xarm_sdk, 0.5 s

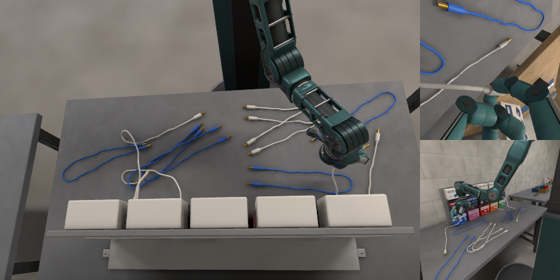R 436 280 917, -19 62 -76, -23 73 65, 21, tips 0 29 106, 12 7 152, -11 6 152. Base. Camera 685 -52 1799, -33 -10 -94, 2 99 -11
arm.set_servo_cartesian([436.1, 279.8, 916.6, 139.8, 0.2, -162.8])
arm.set_gripper_position(119)
arm.move_thumb(0.0, 29.5, 106.4)
arm.move_index(11.7, 6.8, 151.9)
arm.move_middle(-11.2, 6.5, 151.9)
base.move(0.0, 0.0, 0.0)

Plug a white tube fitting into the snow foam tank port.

arm.set_servo_cartesian([446.0, 241.3, 891.7, 139.5, -2.9, -202.2])
arm.set_gripper_position(99)
arm.move_thumb(0.0, 29.3, 106.4)
arm.move_index(-8.7, -4.9, 138.8)
arm.move_middle(9.7, -5.9, 138.0)
base.move(-0.1, 0.0, 0.0)
